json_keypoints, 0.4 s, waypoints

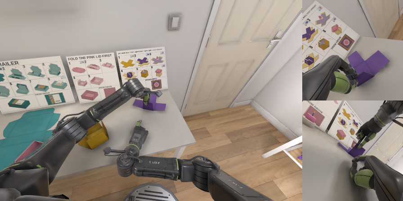R 408 102 783, 53 -8 -84, 83 -14 54, 0, tips 33 78 95, 29 110 121, 6 40 64, -10 37 59, -22 37 54. L 566 86 867, 0 0 -100, -99 15 0, 0, tips 15 -39 124, 24 -51 125, 6 -51 125, -10 -40 65, -22 -40 59. Base. Head 6 46. Camera 102 10 1372, 69 7 -72, 10 -99 0
{"right": {"points": [344.5, 112.0, 884.0, 400.1, 103.8, 777.6, 416.7, 101.0, 788.3], "thumb": [32.7, 78.0, 94.6], "index": [28.6, 109.9, 121.1], "middle": [5.7, 40.4, 63.8], "ring": [-10.1, 37.3, 58.6], "little": [-22.0, 37.5, 54.3]}, "left": {"points": [566.6, 85.9, 987.1, 556.3, 87.6, 867.2, 576.1, 84.7, 867.1], "thumb": [15.2, -38.9, 123.9], "index": [23.5, -50.9, 125.1], "middle": [6.2, -50.8, 124.9], "ring": [-9.7, -39.8, 65.4], "little": [-21.5, -39.5, 59.3]}, "base": [0.0, 0.0, 0.000], "head": [0.103, 0.803]}

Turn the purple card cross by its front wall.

{"right": {"points": [345.9, 111.5, 884.3, 400.3, 103.9, 777.2, 417.1, 101.2, 787.8], "thumb": [32.7, 76.1, 96.7], "index": [28.5, 109.9, 121.1], "middle": [5.7, 40.5, 63.7], "ring": [-10.2, 37.3, 58.3], "little": [-21.9, 37.5, 54.7]}, "left": {"points": [567.6, 85.9, 987.0, 556.6, 87.3, 867.1, 576.4, 84.4, 866.9], "thumb": [19.5, -71.9, 106.5], "index": [19.5, -34.9, 117.2], "middle": [4.2, -34.8, 114.9], "ring": [-9.6, -39.7, 60.3], "little": [-20.4, -40.5, 55.0]}, "base": [0.1, -0.2, 0.000], "head": [0.093, 0.805]}
